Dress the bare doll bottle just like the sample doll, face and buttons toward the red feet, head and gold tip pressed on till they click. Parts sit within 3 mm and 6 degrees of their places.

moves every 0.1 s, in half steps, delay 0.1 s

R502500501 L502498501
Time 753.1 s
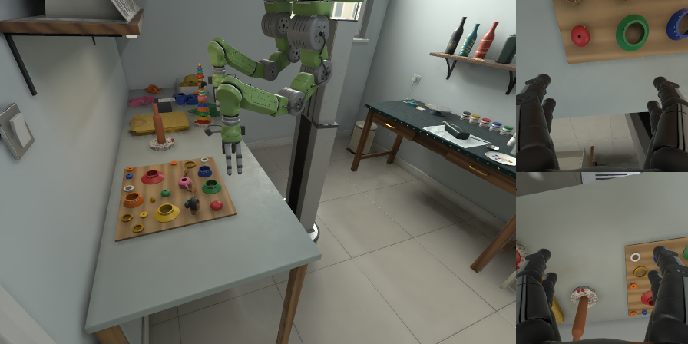C534 R456600556500600500523500403126t518426647i518574647m482574647r482426647e514565598 L479617451500600500477500597126t518574647i518426647m482426647r482574647e535575499

R501500503
R498500506503498503500
R493500512508496507500
R486500518513494511500
R480500524517490517500
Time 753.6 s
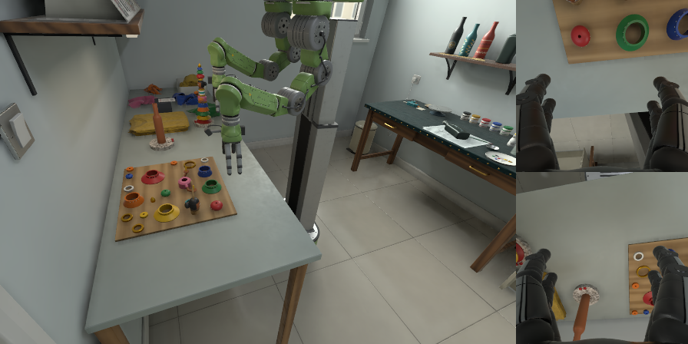C534 R454601558497600504525505403126t518426647i518574647m482574647r482426647e514566598 L479617450500600500477500597126t518574647i518426647m482426647r482574647e535575499

R472498528523486524500
R466492532528484528500
R458484535532482532500
R453472537539480537500
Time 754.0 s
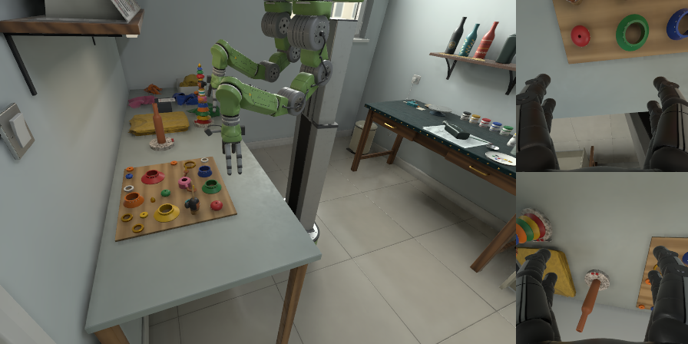C534 R448600563481597517531523408126t518426647i518574647m482574647r482426647e515567598 L479617451500600500477500597126t518574647i518426647m482426647r482574647e535575499

R449456536544476541500
R447440531549474545500
R447424526554472549500
R448410529557474551500
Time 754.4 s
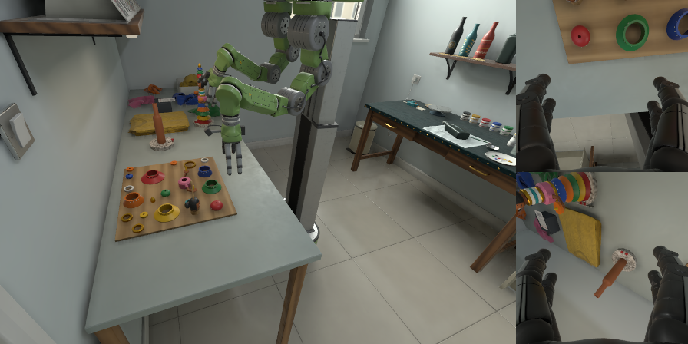C534 R434589572447574541533563430126t518426647i518574647m482574647r482426647e517569599 L479617451500600500477500597126t518574647i518426647m482426647r482574647e535575499

R450404540564480549500
R453400548571484548500
R461398543578486546500
R471396523584484544500
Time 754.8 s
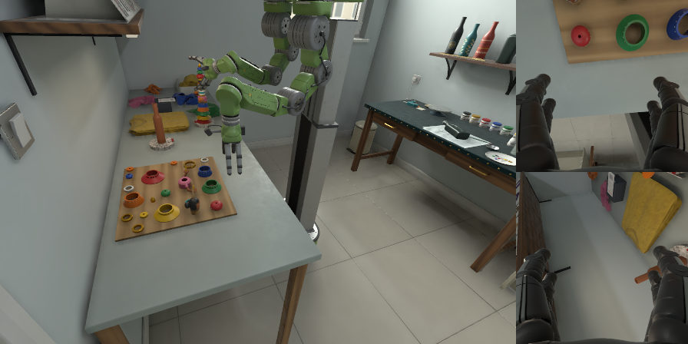C534 R423567580421527556513595473126t518426647i518574647m482574647r482426647e519572601 L479617450500600500477500597126t518574647i518426647m482426647r482574647e535575499

R484398498589482542500
R496406468595480538500
R505424438599478533500
R514448411603476528500
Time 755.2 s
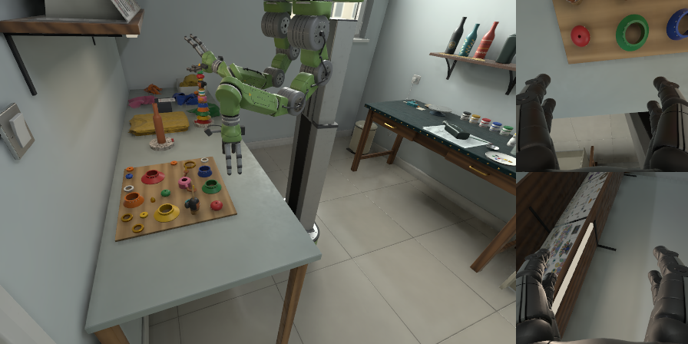C534 R419545577415470543486592537126t518426647i518574647m482574647r482426647e524576606 L479617451500600500477500597126t518574647i518426647m482426647r482574647e535575499

R520472390598472524500
R522480375580462521500
R523478371559452515500
R524480374543448506500
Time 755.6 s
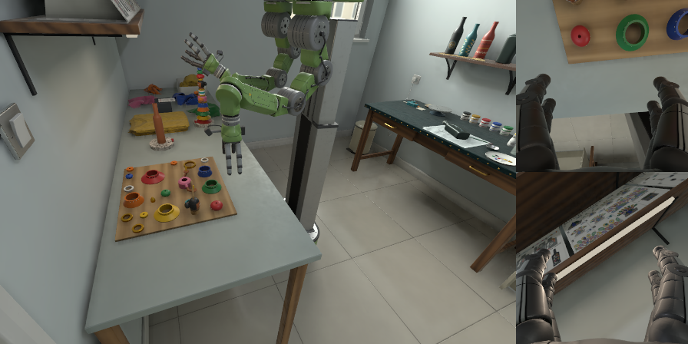C534 R422537555418443501463554576126t518426647i518574647m482574647r482426647e528577610 L479617451500600500477500597126t518574647i518426647m482426647r482574647e535575499

R528490380539448498500
R528506391540450492500
R528524403540456486500
R526540420542464480500
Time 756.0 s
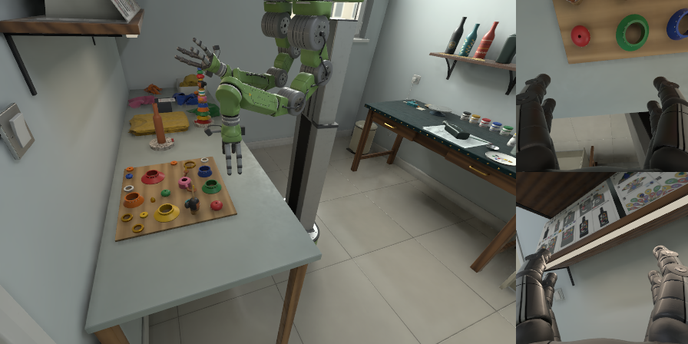C534 R428537525427452451434530569126t518426647i518574647m482574647r482426647e528577610 L479617450500600500477500597126t518574647i518426647m482426647r482574647e535575499

R523552436542470476500
R519562454543476472500e502492501
R514566471542484469500e501500498
R505570493540494469500e499500497
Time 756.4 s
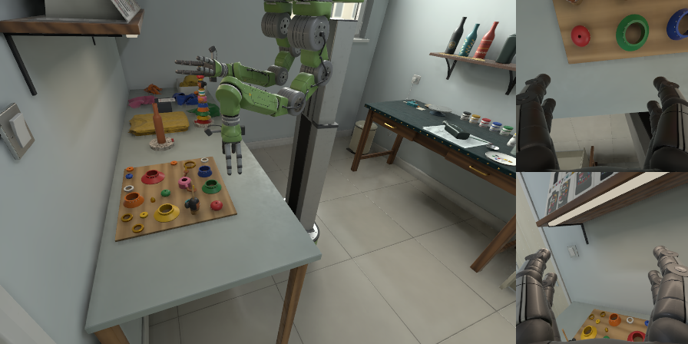C534 R432550512433483428426522563126t518426647i518574647m482574647r482426647e529574610 L479617450500600500477500597126t518574647i518426647m482426647r482574647e535575499

R503568508540500471500e500494500
R500566522540506471500e500494500
R497560535535512471500e499494497
R495556545532516474500e498494499
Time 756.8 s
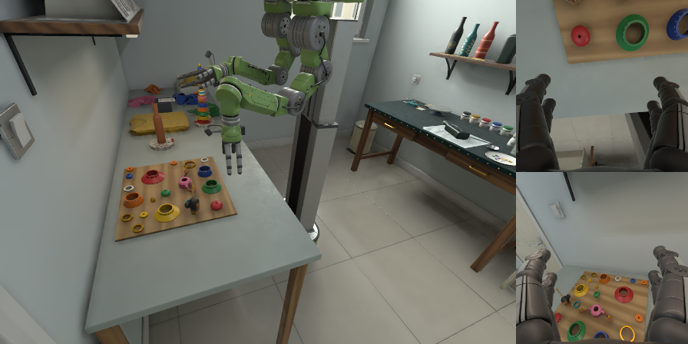C534 R432565514432518429432519571126t518426647i518574647m482574647r482426647e529574610 L479617451500600500477500597126t518574647i518426647m482426647r482574647e535575499

R494550552531518476500e498494499
R494542558530520480500e499494497
R493534560526522483500e499496497
R496526559524524484500e497496497
